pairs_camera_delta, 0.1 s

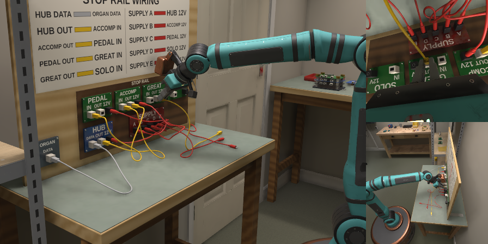R -77 -92 1578, -58 55 60, -60 21 -77, 12. Base. Camera 1374, 1 -96 -27

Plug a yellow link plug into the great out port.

position x=+1 y=+1 z=-1 rotation rx=-0.3 ry=+0.6 rz=-0.3 grip=+20 | base forward=+0 left=+0 turn_left=+0.0
